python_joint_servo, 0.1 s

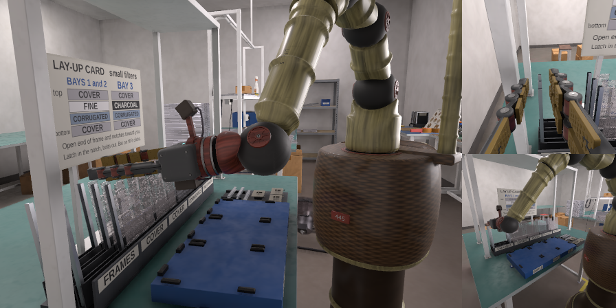R joints -12 41 28 74 -106 68 -36, 842 -76 1036, 61 -78 -16, -79 -61 0, 30. Torso joints 248. Base. Camera 1003 461 1152, -63 -76 -17, -77 64 -2
arm.servo_j([-0.213, 0.715, 0.489, 1.292, -1.844, 1.182, -0.623])
arm.gripper.move(0.030)
torso.move(0.248)
base.move(0.000, 0.000, 0.000)

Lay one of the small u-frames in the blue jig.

arm.servo_j([-0.213, 0.712, 0.489, 1.294, -1.845, 1.182, -0.622])
torso.move(0.229)
